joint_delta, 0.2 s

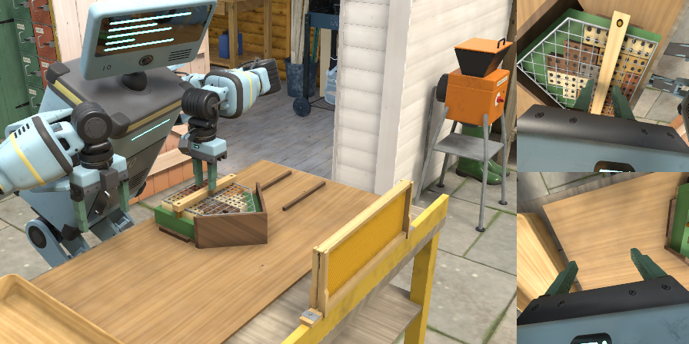R joints 136 84 -72 132 -66 112 -115, 322 -373 160, 0 0 -100, 21 98 0, 96. L joints 137 2 -87 99 106 -92 -5, 386 -72 117, 0 1 -100, -98 20 0, 34. Torso joints 343. Base. Camera 1091 -1177 754, -41 81 -42, 90 45 -1

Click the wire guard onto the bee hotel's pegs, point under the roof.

R499500499501499499500500 L534519525490539471482500 B500500500
